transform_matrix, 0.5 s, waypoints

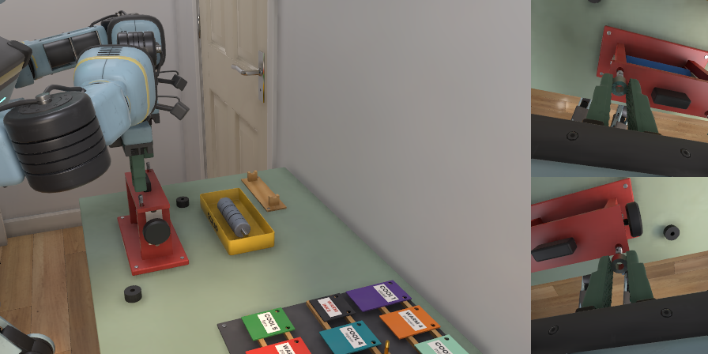R 421 -38 975, 0 0 -100, 26 -96 0, 17. L 419 122 975, 0 0 -100, 27 -96 0, 17. Base. Camera 564 -938 1381, 9 91 -41, 100 -10 0
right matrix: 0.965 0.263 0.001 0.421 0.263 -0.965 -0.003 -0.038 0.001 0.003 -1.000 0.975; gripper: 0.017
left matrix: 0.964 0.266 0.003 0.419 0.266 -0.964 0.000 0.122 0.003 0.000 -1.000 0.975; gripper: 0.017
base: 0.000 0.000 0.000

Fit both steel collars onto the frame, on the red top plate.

right matrix: 0.965 0.263 0.003 0.421 0.263 -0.965 0.000 -0.038 0.003 0.001 -1.000 0.967; gripper: 0.013
left matrix: 0.964 0.266 0.005 0.419 0.266 -0.964 -0.001 0.122 0.005 0.002 -1.000 0.968; gripper: 0.013
